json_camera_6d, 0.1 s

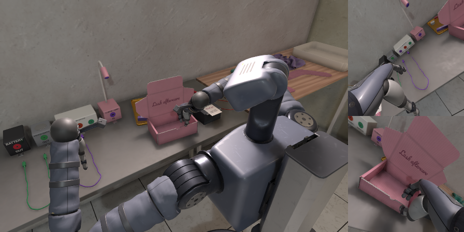R 51 30 1135, 0 78 63, -42 -57 70, 20, tips 15 29 123, 24 64 125, 6 65 124, -10 40 66, -21 39 59. L -332 142 817, 2 81 58, 49 50 -71, 96, tips 15 12 123, 23 -106 124, 6 -106 125, -10 -40 66, -21 -39 60. Base. Camera 1588, -2 -81 -58
{"right": {"position": [0.051, 0.030, 1.135], "rotation": [-0.905, 0.265, -0.332, -0.425, -0.574, 0.701], "gripper": 0.020, "thumb": [0.015, 0.029, 0.123], "index": [0.024, 0.064, 0.125], "middle": [0.006, 0.065, 0.124], "ring": [-0.010, 0.040, 0.066], "little": [-0.021, 0.039, 0.059]}, "left": {"position": [-0.332, 0.142, 0.817], "rotation": [0.870, -0.305, 0.388, 0.493, 0.498, -0.714], "gripper": 0.096, "thumb": [0.015, 0.012, 0.123], "index": [0.023, -0.106, 0.124], "middle": [0.006, -0.106, 0.125], "ring": [-0.010, -0.040, 0.066], "little": [-0.021, -0.039, 0.060]}, "base": [0.000, 0.000, 0.000]}

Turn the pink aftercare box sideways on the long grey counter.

{"right": {"position": [0.051, 0.043, 1.144], "rotation": [-0.905, 0.265, -0.331, -0.425, -0.580, 0.695], "gripper": 0.003, "thumb": [0.016, 0.043, 0.119], "index": [0.023, 0.057, 0.123], "middle": [0.006, 0.059, 0.122], "ring": [-0.010, 0.040, 0.063], "little": [-0.021, 0.039, 0.056]}, "left": {"position": [-0.332, 0.142, 0.818], "rotation": [0.870, -0.305, 0.388, 0.493, 0.498, -0.714], "gripper": 0.096, "thumb": [0.015, 0.012, 0.123], "index": [0.023, -0.106, 0.124], "middle": [0.006, -0.106, 0.125], "ring": [-0.010, -0.040, 0.066], "little": [-0.022, -0.039, 0.059]}, "base": [0.000, 0.000, 0.000]}
